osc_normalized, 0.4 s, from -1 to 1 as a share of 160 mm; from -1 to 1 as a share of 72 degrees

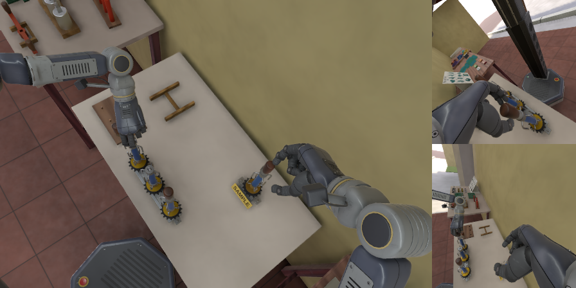R 476 -212 1391, -21 37 -90, 87 49 0, 24, tips 15 20 124, 15 74 125, 7 43 74, -10 40 66, -22 39 60. L 444 200 1058, 0 0 -100, 65 76 0, 38, tips 15 -20 125, 23 -73 125, 6 -73 126, -10 -40 66, -22 -39 59. Base. Camera 232 -172 1946, 37 15 -92, 59 -80 10

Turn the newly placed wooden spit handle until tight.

[0.000, 0.000, 0.000, 0.000, 0.000, 0.000, 0.51, 0.000, 0.000, 0.000, 0.000, 0.000, 0.000, 0.000, 0.000, 0.000, 0.000, 0.000, 0.000, 0.000, 0.000, 0.000, 0.003, 0.014, -0.002, 0.000, 0.000, 0.000, 0.26, 0.000, -0.017, 0.005, 0.000, 0.011, 0.003, 0.005, 0.015, 0.004, 0.000, 0.000, 0.000, 0.000, 0.000, 0.000, 0.000, 0.000, 0.000]
